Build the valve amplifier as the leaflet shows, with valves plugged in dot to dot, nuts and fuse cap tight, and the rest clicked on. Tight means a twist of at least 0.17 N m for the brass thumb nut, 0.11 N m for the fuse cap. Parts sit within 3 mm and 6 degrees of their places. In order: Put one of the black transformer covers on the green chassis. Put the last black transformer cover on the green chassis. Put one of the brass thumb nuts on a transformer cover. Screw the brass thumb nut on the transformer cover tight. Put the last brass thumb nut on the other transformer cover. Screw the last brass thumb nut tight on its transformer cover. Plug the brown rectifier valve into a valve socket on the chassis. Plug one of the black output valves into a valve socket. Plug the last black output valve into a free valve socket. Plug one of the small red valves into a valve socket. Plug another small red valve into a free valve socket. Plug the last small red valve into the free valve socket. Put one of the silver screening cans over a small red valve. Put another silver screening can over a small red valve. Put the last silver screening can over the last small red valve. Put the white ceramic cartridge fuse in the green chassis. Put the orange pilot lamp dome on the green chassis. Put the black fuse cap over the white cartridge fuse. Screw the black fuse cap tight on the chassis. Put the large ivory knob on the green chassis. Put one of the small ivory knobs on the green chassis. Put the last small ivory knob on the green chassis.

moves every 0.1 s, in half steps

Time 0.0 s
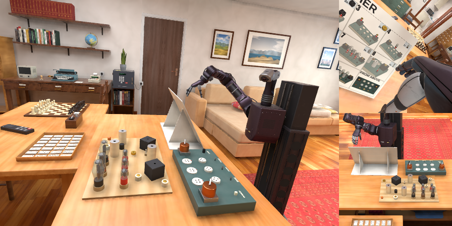C517 R548561566500600500400500508081t513490603i518589604m503590605r489590602l476588586e613533616

R501502499
R501500499
R501494499e501490499
R500484497e501480499
R502476496e501472499
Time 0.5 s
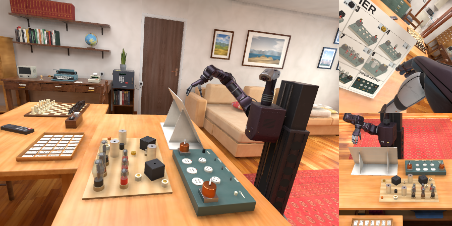C517 R547559566500600500400500508081t513490603i518589604m503590605r489590602l476588586e613531616

R502470496e500466500
R503462497e500458500
R501454499e501452499
R501448499e502450496
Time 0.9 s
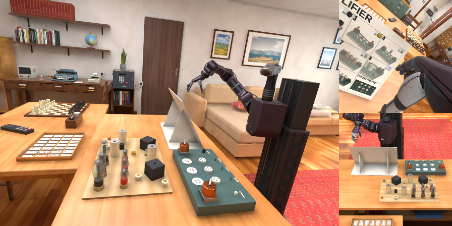C517 R548552566500600500400500508081t513490603i518589604m503590605r489590602l476588586e613524616

R500446497e502450496
R500452497e500452497
R500458497e501454499
R501460499e501456499
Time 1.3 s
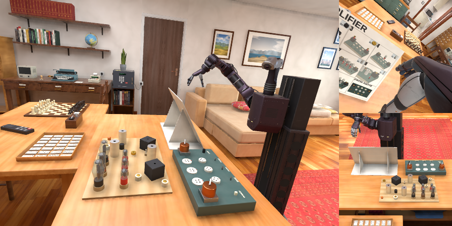C517 R547541566500600500400500508081t513490603i518589604m503590605r489590602l476588586e613514615

R501460499e501456499
R503460497e501456499
R502460496e501456499
R502460496e500456500
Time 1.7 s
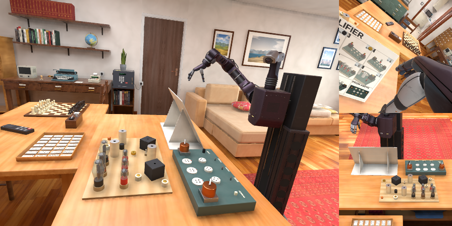C517 R548532566500600500400500508081t513490603i518589604m503590605r489590602l476588586e613506615

R500458497e500454500
R501458499e501452501
R501456499e501452499
R501456499e501454499
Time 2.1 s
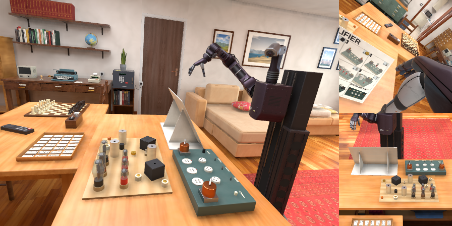C517 R548523566500600500400500508081t513490603i518589604m503590605r489590602l476588586e613497616

R500458497e501454499
R500456497e501454499
R503456497e501454499
R503458497e501456499
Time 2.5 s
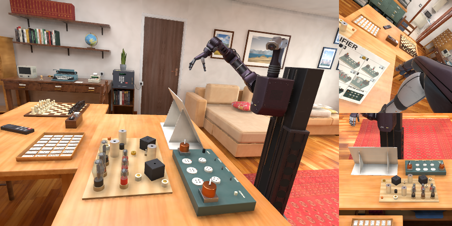C517 R547514566500600500400500508081t513490603i518589604m503590605r489590602l476588586e613488615

R503462497e501456499
R500462497e500456500
R500458497e500454500
R500456497e501452499
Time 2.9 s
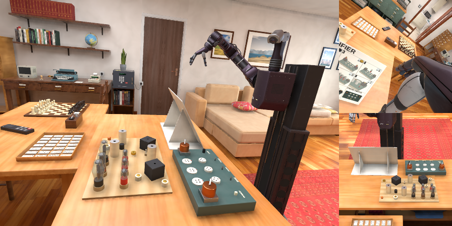C517 R547506566500600500400500508081t513490603i518589604m503590605r489590602l476588586e613479616

R501456499e501452499
R503458497e501454499
R503460497e500456500
R502458496e501454499
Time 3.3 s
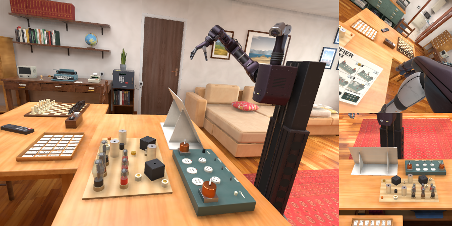C517 R548497566500600500400500508081t513490603i518589604m503590605r489590602l476588586e613470616

R500458497e501454499
R500458497e501454499
R501460499e500456500
R503458497e500454500
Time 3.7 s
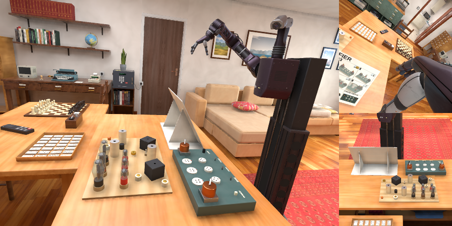C517 R547488566500600500400500508081t513490603i518589604m503590605r489590602l476588586e613462616

R503460497e501454501
R502466496e501456501
R500474497e501464501
R501484499e501476501
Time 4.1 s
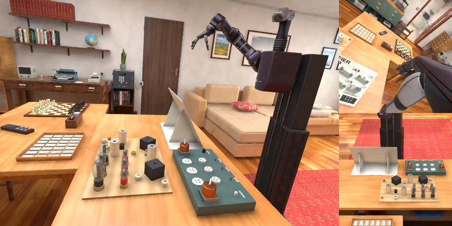C517 R548482566500600500400500508081t513490603i518589604m503590605r489590602l476588586e613453616

R501492499
hold
hold
hold
hold
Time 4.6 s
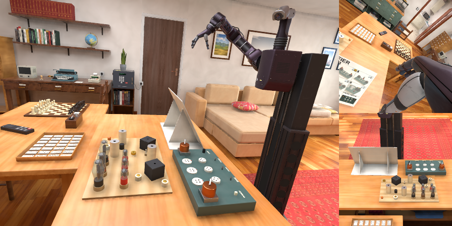C517 R547480566500600500400500508081t513490603i518589604m503590605r489590602l476588586e613452616

B501501503
B504502509
B507504518
B510506527
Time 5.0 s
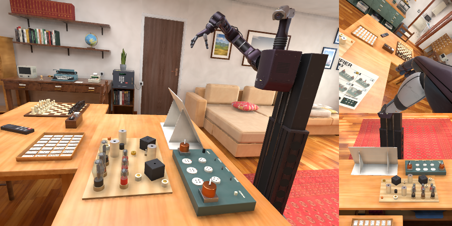C517 R546480563500600500400500505081t513490603i518589604m503590605r489590602l476588586e609452614

B513508537
B516509544
B519511552
B522513559
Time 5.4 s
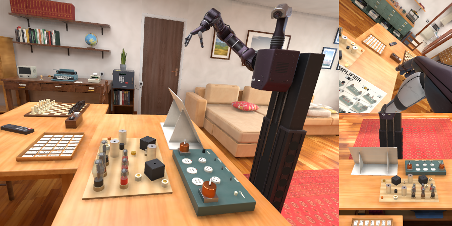C517 R533480540500600500400500490081t513490603i518589604m503590605r489590602l476588586e592452602

B524515565
B526516570
B527517575
B529518580
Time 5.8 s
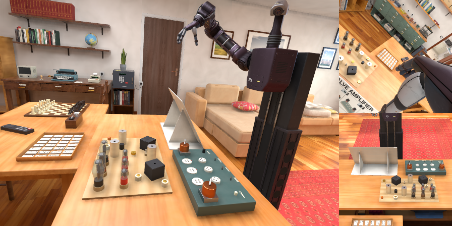C517 R522480506500600500405500470081t513490603i518589604m503590605r489590602l476588586e567452580

B529519582
B531520585
B531520585
B531520585
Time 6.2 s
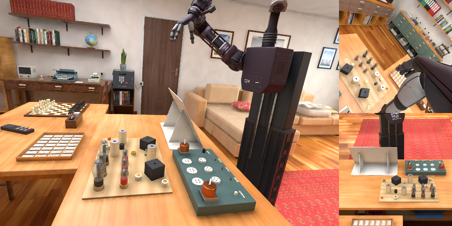C517 R515481469501600500413501450081t513490603i518589604m503590605r489590602l476588586e544452546

B530520585
B529519583
B528519581
B528518576
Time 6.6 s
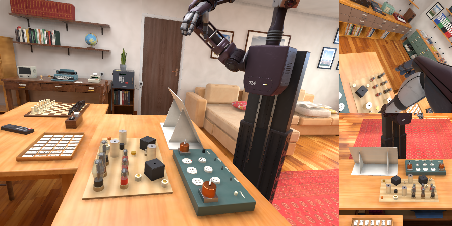C517 R525480421500600500430500429081t513490603i518589604m503590605r489590602l476588586e531450507

B526516571
B524514566
B521513559
B520512553
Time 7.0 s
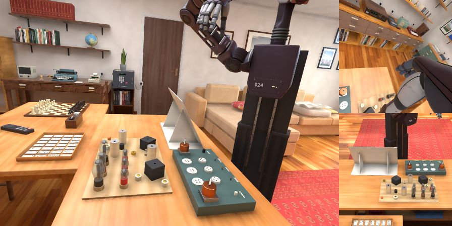C517 R534480394500600500443500418081t513490603i518589604m503590605r489590602l476588586e526450476

B517510545
B514508537
B510506529
B507504519
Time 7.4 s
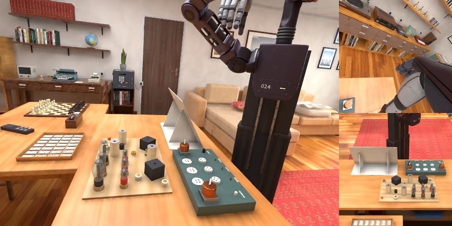C517 R544480376500600500452500412081t513490603i518589604m503590605r489590602l476588586e527450457

B504502510
hold
hold
hold
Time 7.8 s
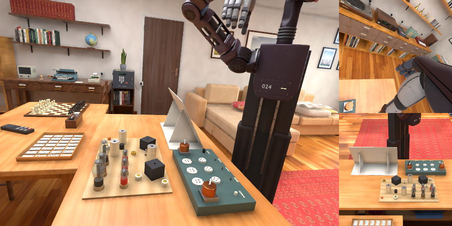C517 R546480374500600500454500411081t513490603i518589604m503590605r489590602l476588586e527450454

hold
hold
R504502502
Ri501500500r500493501l500499501
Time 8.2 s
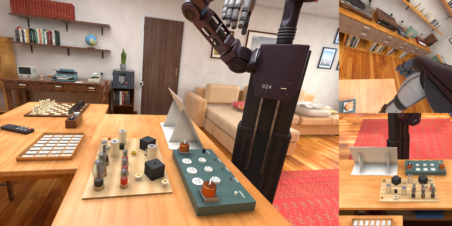C517 R546480374500600500454500411081t513490603i518589604m503590605r489590602l476588586e527450454

Rm501500500r500468497l501483506
Ri502500500m502500500r501447475l505457499
Rr502456458l506448476
Rr501479463l504467460
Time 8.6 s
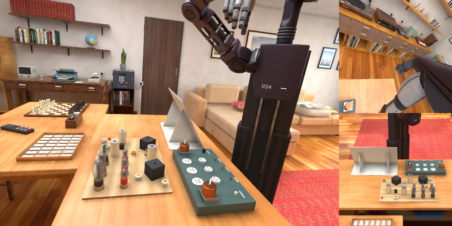C517 R545480374500600500454500411081t513490603i520589604m505590605r491534570l482535574e527451454

Rr500498480
Rr500500492l500501485
Rr501500496
R500514506t500505501i500494501m500495500r501500497e487514510
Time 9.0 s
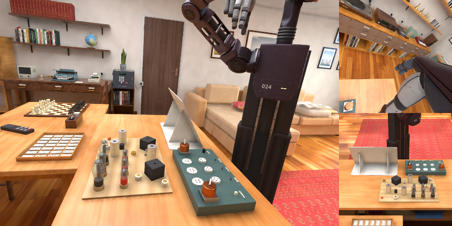C517 R545480374500600500454500411081t513489603i520589604m505590605r491534557l482533551e527451454

R490536510500498500500e478522521
R477562519500490500500t500505501m500495500
R467584526500478500500t500509502i500496501l500500499
R460598530500472500500t500501500i500501500
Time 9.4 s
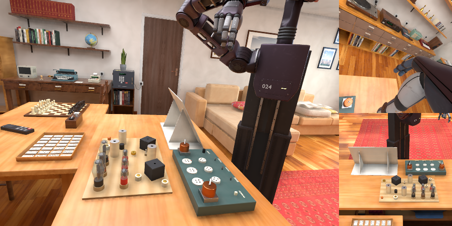C517 R540493378500600500463500407072t513498605i520582606m505584605r492534555l482533550e521456459

R457604530500468500500i500501500
R458604531500468500500l501500500
R460604530500468500500e466582557
R461604531500468500500
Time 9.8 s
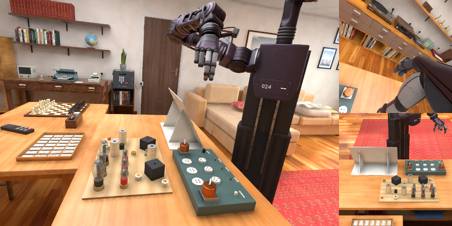C517 R531512383500600500482500402075t513496604i520583606m505584605r492534555l482533550e513472469

R460606530500468500500
R458606531500468500500
R458604531500468500500
R458604531500468500500
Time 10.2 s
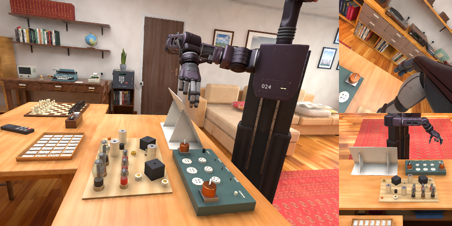C517 R522533389500600500504500400075t513496604i520583606m505584605r492534555l483533550e510486479

R460604530500468500500
R460604530499468501500
R461604531499468501500e499530499
R459604533499468501500e496528484
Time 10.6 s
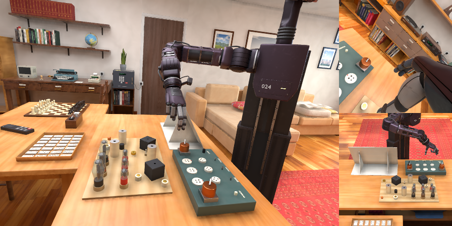C517 R511556396501600500529500404075t513496604i520583606m505584605r492534555l483533550e510494482

R458604531501466501500
R458602531500466503500
R461604531500466503500
R462600530499468501500
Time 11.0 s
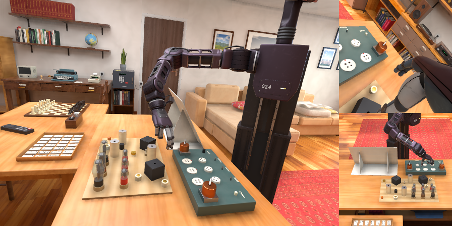C517 R501577402500600500550500413075t513496604i520583606m505584605r492534555l483533550e509501478

R470592526500470500500
R477576522499476501500
R487556515500482503500
R494538511500490503500
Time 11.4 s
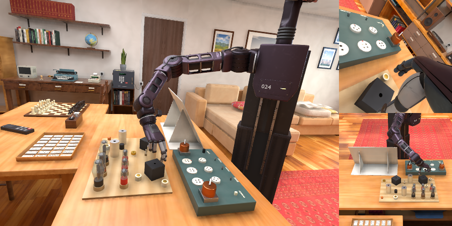C517 R496592405501600500563499422075t513496604i520583606m505584605r492534555l483533550e510510471

R497526508
R500516506
hold
R506502503
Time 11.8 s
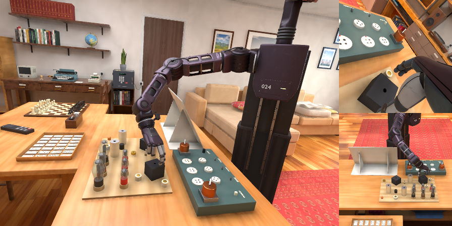C517 R495595406500600499563499422075t513496604i520583606m505584605r492534555l483533550e510513470

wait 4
R507498502
R508498503
hold
hold
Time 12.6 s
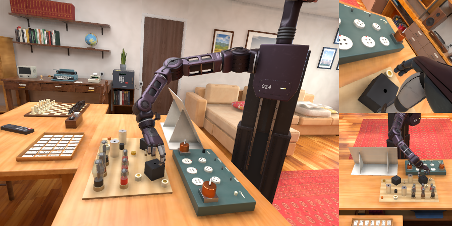C517 R495595406500600500563500422075t513496604i520583606m505584605r492534555l483533550e510513470

hold
R507512502501502501500
R507526502503506500500e511538476
R506534503
R506536503500502500500t500506500i500496500m500495500
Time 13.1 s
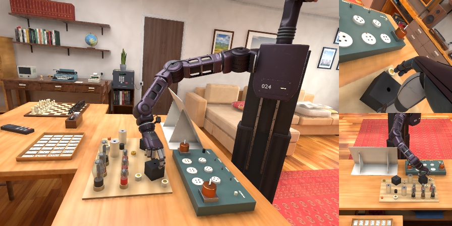C517 R495598406500600500561500421075t513496604i520583606m505584605r492534555l483533550e511516469

R506528503
R507518502t500505500i500496500m500495500
R506506503t500505500i500497500m500495500
R507500502t500505500i500496500m500495500
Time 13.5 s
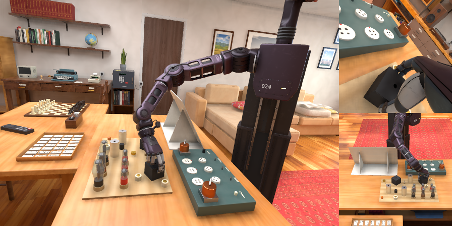C517 R495604406500600500561500421063t513502604i520578606m505577605r492534555l483533550e512520467

Rt500505500m500495500
Rt500505500i500497500m500495500
Rt499500500i500496500m500499500
hold
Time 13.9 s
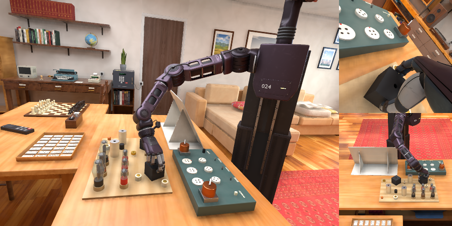C517 R495604406500600500561500421056t513505604i520574606m505574605r492534555l483533550e512520467

Rt500501500i500501500
Rt501511500i500499500m500496500
Rt501519499i500494500m500492499r500500497l500500498
Rt501523497i499490499m500489498
